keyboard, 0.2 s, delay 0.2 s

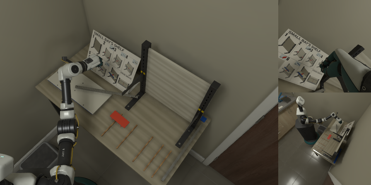R -230 1096 859, 29 90 33, 62 -44 66, 0, tips 14 41 124, 24 48 125, 6 50 125, -10 41 61, -22 40 55. Base. Camera 1410, 1 86 52, 100 -2 0

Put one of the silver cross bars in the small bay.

> d5 f1 s1 B -1 -2 0.0
